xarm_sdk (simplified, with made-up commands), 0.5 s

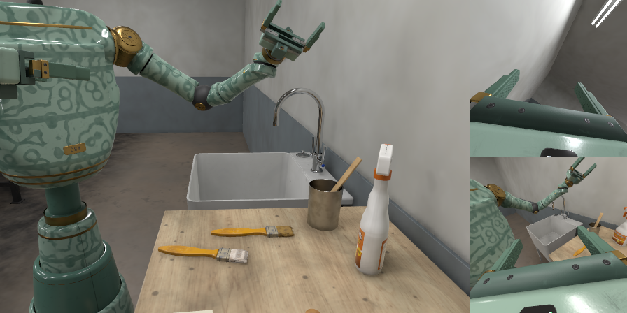R 437 -124 1316, -20 97 -16, 97 21 6, 110. L 595 393 1437, 74 -35 58, -63 -66 40, 110. Camera 1047 -358 1356, -63 72 -31, 75 66 1
right.set_servo_cartesian([437.3, -123.7, 1315.8, 158.5, -80.4, 123.6])
right.set_gripper_position(850)
left.set_servo_cartesian([594.6, 393.5, 1436.7, 34.8, -45.3, 110.0])
left.set_gripper_position(850)

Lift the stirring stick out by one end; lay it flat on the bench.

right.set_servo_cartesian([437.1, -123.6, 1315.8, 158.2, -80.4, 123.9])
left.set_servo_cartesian([723.4, 360.5, 1423.0, 65.2, -49.1, 107.1])
